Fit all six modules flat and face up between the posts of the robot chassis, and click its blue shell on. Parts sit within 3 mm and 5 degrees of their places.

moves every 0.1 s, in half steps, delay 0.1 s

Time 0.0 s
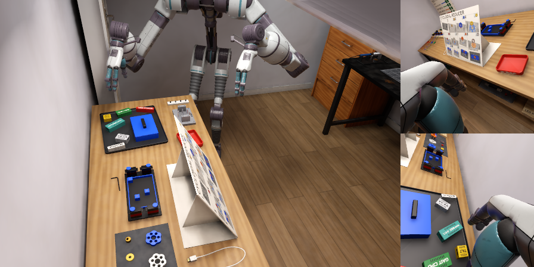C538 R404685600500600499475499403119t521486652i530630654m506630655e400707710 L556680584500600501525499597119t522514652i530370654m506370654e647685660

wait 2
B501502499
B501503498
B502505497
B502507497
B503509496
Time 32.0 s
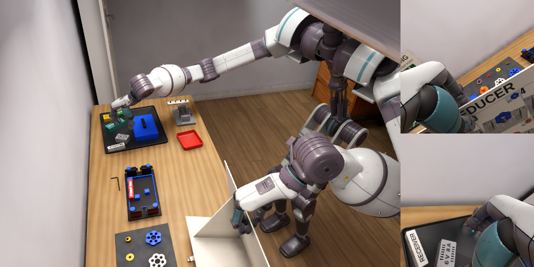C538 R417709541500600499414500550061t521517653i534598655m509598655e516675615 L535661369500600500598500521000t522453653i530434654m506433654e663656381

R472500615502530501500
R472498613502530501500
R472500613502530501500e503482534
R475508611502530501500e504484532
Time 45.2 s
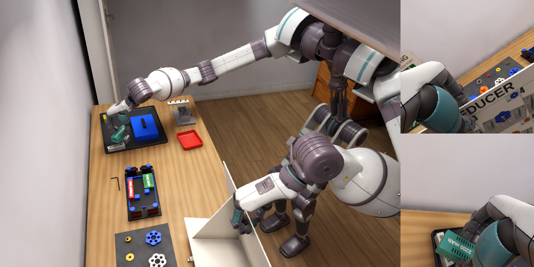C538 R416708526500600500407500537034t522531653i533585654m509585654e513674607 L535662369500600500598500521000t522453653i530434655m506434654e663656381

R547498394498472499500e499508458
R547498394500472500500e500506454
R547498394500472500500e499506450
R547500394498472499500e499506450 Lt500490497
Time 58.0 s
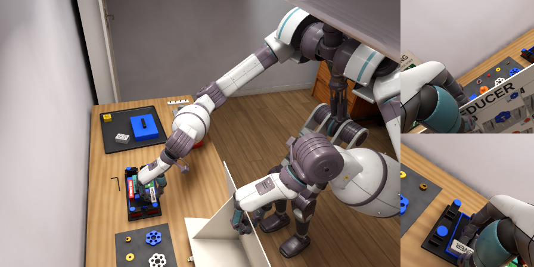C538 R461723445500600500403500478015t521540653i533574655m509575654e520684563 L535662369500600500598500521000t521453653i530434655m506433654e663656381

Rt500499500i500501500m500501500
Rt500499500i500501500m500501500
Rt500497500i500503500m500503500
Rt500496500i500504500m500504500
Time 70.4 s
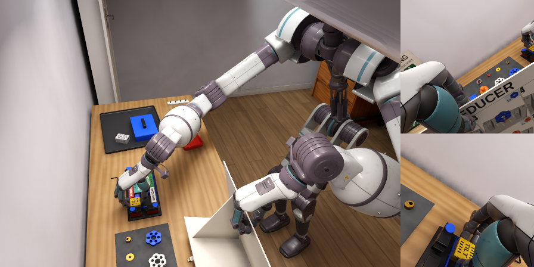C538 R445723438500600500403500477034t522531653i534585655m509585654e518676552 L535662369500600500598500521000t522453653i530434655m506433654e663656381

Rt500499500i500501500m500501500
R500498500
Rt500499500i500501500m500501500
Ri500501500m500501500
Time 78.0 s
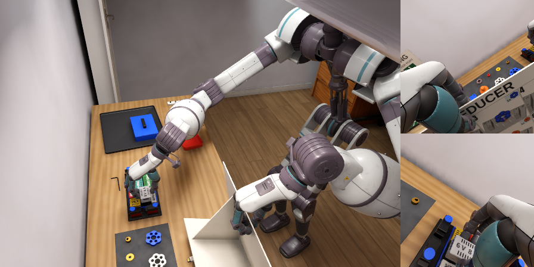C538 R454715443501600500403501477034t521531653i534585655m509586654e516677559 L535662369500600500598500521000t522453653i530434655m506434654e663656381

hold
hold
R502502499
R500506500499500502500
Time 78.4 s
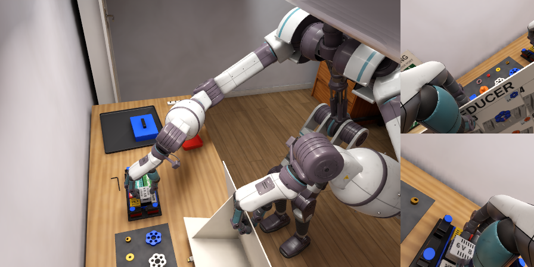C538 R454716443501600500402500478034t521531653i534585655m509586654e517678559 L535662369500600500598500521000t522453653i530434655m506434654e663656381

R500516500
R499522502
R501520502
R499510502
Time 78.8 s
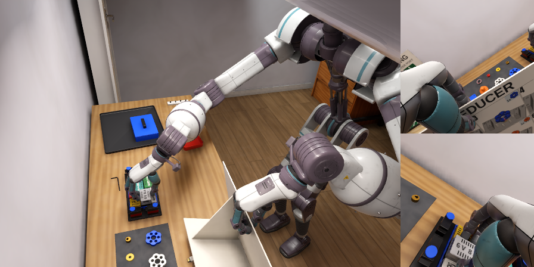C538 R454718443500600500402500478034t521531653i534585655m509586654e517679559 L535662369500600500598500521000t522453653i530434655m506434654e663656381

hold
hold
hold
R500500500t501506499i499497499m500497499
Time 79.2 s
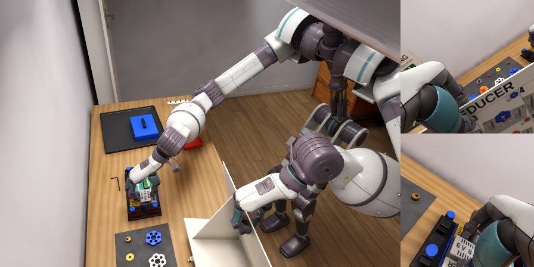C538 R454720443500600500402500478034t521531653i534585655m509586654e518680559 L535662369500600500598500521000t522453653i530434655m506434654e663656381

Rt500501500i500499500m500499500
Rt500499500i500501500m500501500
hold
Rt500499500i500501500m500501500
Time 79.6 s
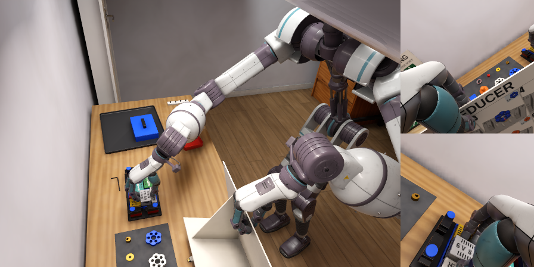C538 R454720443500600500402500478037t521530653i534586655m509587654e518680559 L535662369500600500598500521000t522453653i530434655m506434654e663656381

Rt500499500i500501500m500501500
Rt500495500i500505500m500505500
Rt500494500i500505500
Rt500493500m500503500
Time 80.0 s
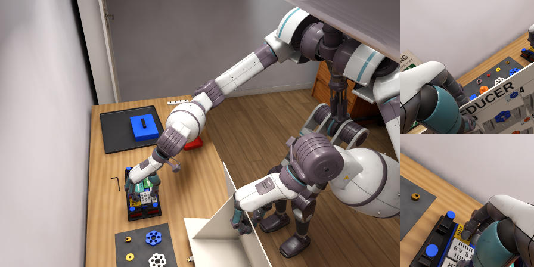C538 R454720443500600500402500478042t521527653i534589655m509590654e518680559 L535662369500600500598500521000t522453653i530434655m506434654e663656381

Rt500497500
hold
Rt500501500
hold
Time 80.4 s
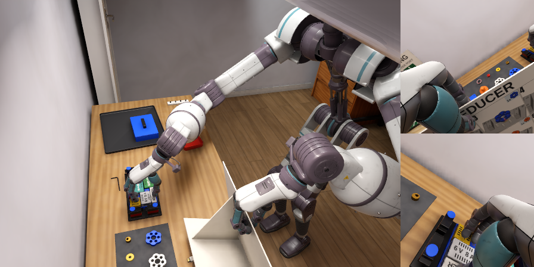C538 R454720443500600500402500478048t521523653i534592655m509592654e518680559 L535662369500600500598500521000t522453653i530434655m506434654e663656381

hold
Rt500501500
hold
hold
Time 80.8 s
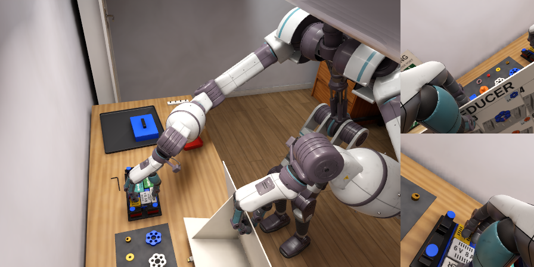C538 R454720443500600500402500478047t521524653i534592655m509592654e518680559 L535662369500600500598500521000t522453653i530434655m506434654e663656381

hold
hold
R500476506t500503500i500496500m500497500
R497456518t500505500i500495500m500495500
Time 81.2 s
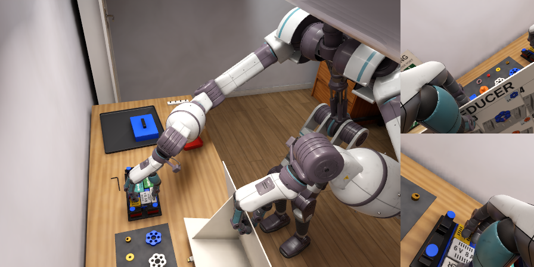C538 R454720443500600500402500478047t521524653i534592655m509592654e518680559 L535662369500600500598500521000t522453653i530434655m506434654e663656381

R491448549500498500500
R489462582t500502500m500499500e481494578
R484476607501498498500t500505499i499497499m500498499e484500599
R482484615501498498500t500501500i500499500m500499500e488500607
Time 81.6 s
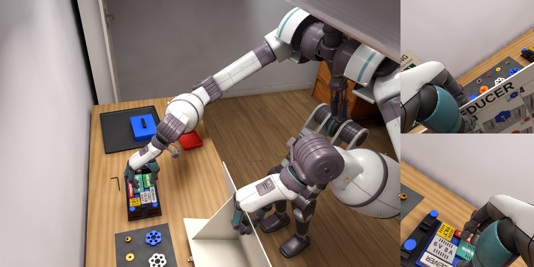C538 R453711454499600500403499477038t521529653i534587655m509587654e515678568 L535662369500600501598500521000t522453653i530434655m506434654e663656381

R483494618501496498500t500502500i500498500m500498500e494504608
R484498616t500498501i500501501m500500501e498500609
R482498615501498498500i500501500
R482500615501498498500t500499500m500501500
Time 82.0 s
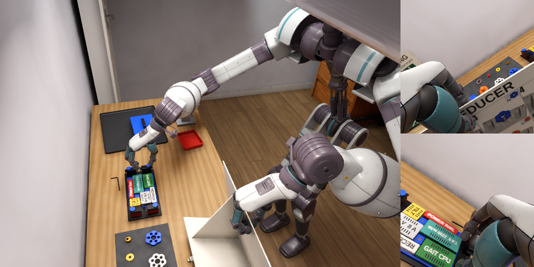C538 R449709474499600500403499475035t522530653i534585655m509586654e514679590 L535662369500600501598500521000t522453653i530434655m506434654e663656381

R482498615501496498500 L500498500498500499500
R484500616
R484498616501498498500e516478605
R484500616501498498500e518474604
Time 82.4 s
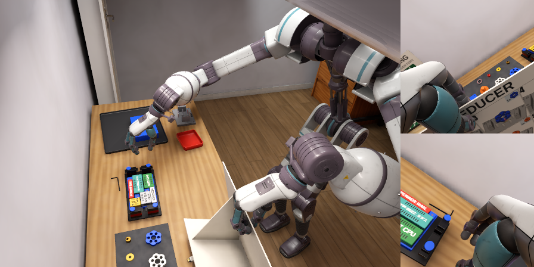C538 R445709500500600500404500473037t521530653i534586655m509587654e516678611 L535662369500600500598500521000t522453653i530434655m506434654e663656381

R482498615500498500500e520470603
R484500616500498500500
R482498615500498500500 Lt500489496i500506498
R482498615501496498500
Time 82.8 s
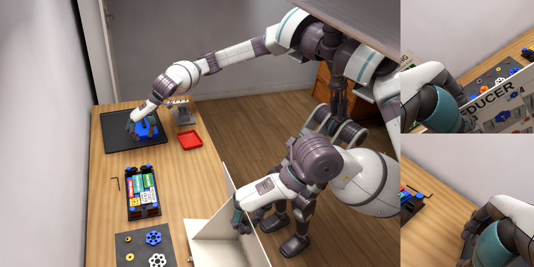C538 R442709524499600500404499472037t521530653i534587655m509587654e520672632 L535662369500600500598500521000t522453653i530434655m506434654e663656381

R482502615
R482504613500498500500
R484506609500498500500e532452581
R486510600
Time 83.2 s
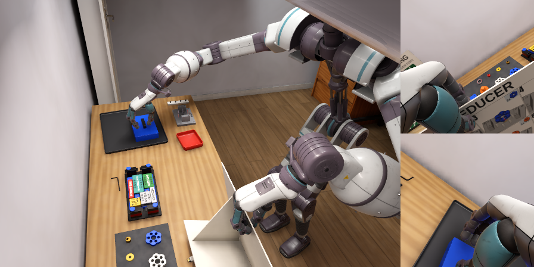C538 R438710544500600500405500470037t521530653i534587655m509587654e527665650 L535662369500600500598500521000t522453652i530434655m506434654e663656381

R488516576
R494524548500498500500
R496518522
R498508508500500500500 L500498500
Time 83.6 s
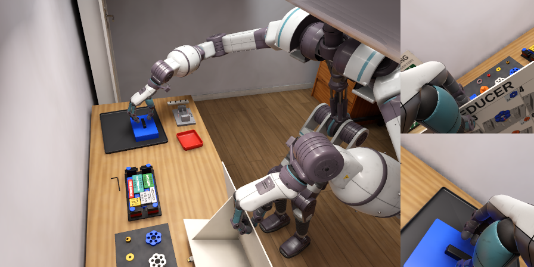C538 R436714560500600500405500469037t521529653i534587655m509587654e532658661 L535662369500600500598500521000t522453652i530434655m506434654e663656381

hold
hold
hold
R500510500t500503500i500496500m500497500
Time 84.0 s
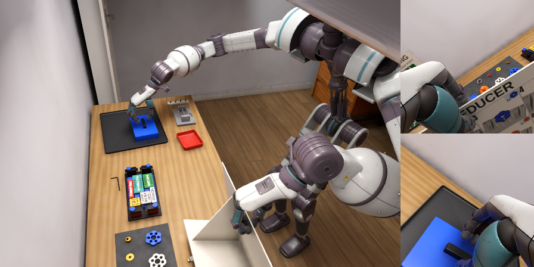C538 R436714561500600500405500469037t521529653i534587655m509587654e532658661 L535662369500600500598500521000t522453652i530434655m506434654e663656381

R500520500t500505500i500495500m500495500
R502526501i500495500
R501522502t500504500i500495500m500495500
R501514502t500503500i500495500m500495500
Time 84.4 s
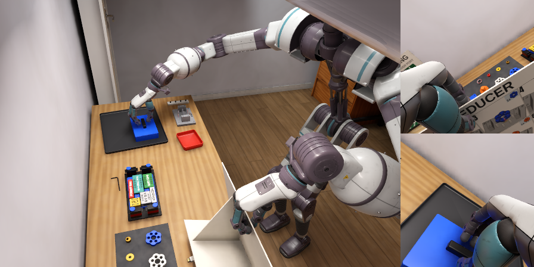C538 R436718561500600500405500469028t522534653i534582655m509582654e533660661 L535662369500600500598500521000t522453652i530434655m506434654e663656381

R500506500t500503500i500495500m500495500
Rt500503500i500495500m500495500
R500500500t500504500i500495500m500495500
Rt500504500i500495500m500495500
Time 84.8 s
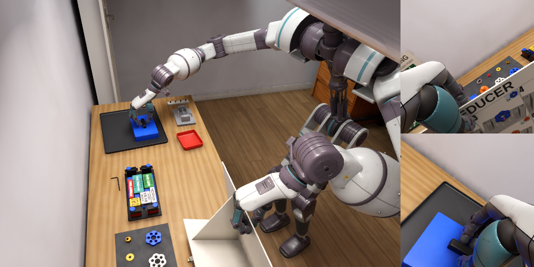C538 R436719561500600500405500469020t522537653i534576655m509577654e533660661 L535662369500600500598500521000t522453652i530434655m506434654e663656381

Rt500504500i500494500m500495500
Rt499500500i500499500m500499500
Rt500510497i499496498m499496498
Rt502519493i498492496m499492495
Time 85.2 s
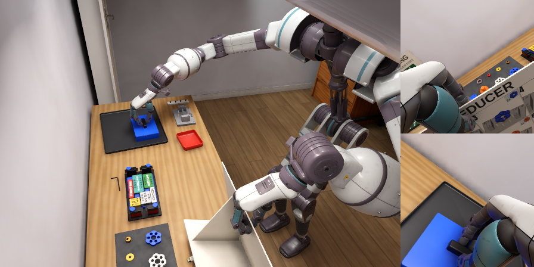C538 R436719561500600500405500469014t522538654i534572655m509573655e533660661 L535662369500600500598500521000t522453652i530434655m506434654e663656381

R500486500t503526491i498488495m499489494
R500456500t503524492
R501432482i498487496m499489495
R506426452
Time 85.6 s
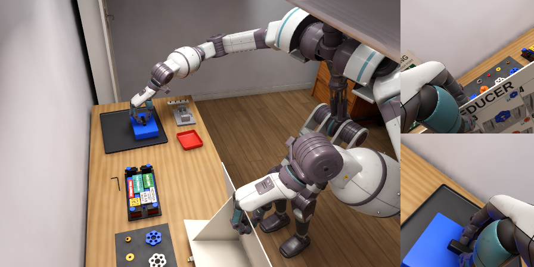C538 R436714561500600500405500469010t522541653i534572654m509572654e533659661 L535662369500600500598500521000t522453652i530434655m506434654e663656381

R509438418500502500500
R511458395e455528426
R512480383501502498500e453536411 Lt501490497m500505497
R513492379501502498500e457538404
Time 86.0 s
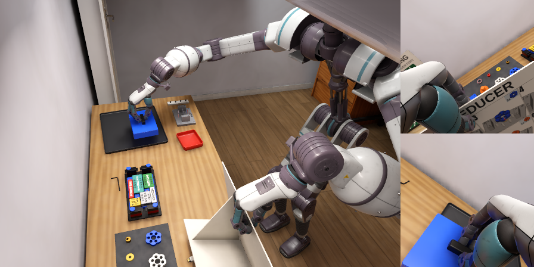C538 R438703547500600500405500470010t522541653i534572655m509572654e527662652 L535662369500600500598500521000t522453652i530434655m506434654e663656381

R513494379500504500500e461538399
R513496379e465534398
R515500380e468530394
R513500379500502500500e472526393
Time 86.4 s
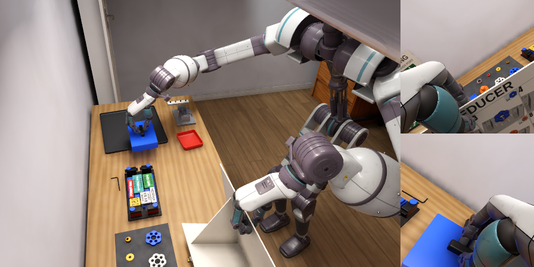C538 R440702523501600500404501472010t522541653i534572655m509572654e518669633 L535662369500600500598500521000t522453653i530434655m506434653e663656381

R513500379500504500500e475520392
R513502381
R515500382499502502500
R515500382499502502500
